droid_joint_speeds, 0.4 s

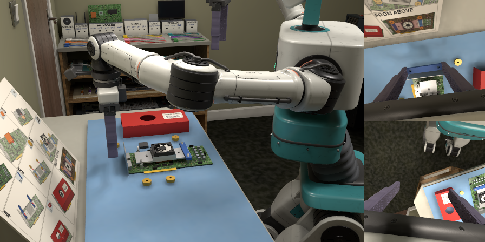R joints 145 38 -106 106 -44 98 -115, 339 -155 1126, 0 0 -100, 0 100 0, 128. L joints 103 42 -98 79 -81 93 64, 541 275 933, 0 1 -100, 47 -88 0, 89. Torso joints 296. Base. Camera 137 1061 1393, 24 -88 -41, -97 -26 0

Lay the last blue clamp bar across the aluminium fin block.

[-0.01, 0.00, 0.00, 0.01, -0.01, -0.01, 0.00, 0.00, 0.07, 0.18, -0.05, 0.68, 0.05, -0.08, 0.49, 0.40, 0.004, 0.000, 0.000, 0.000]
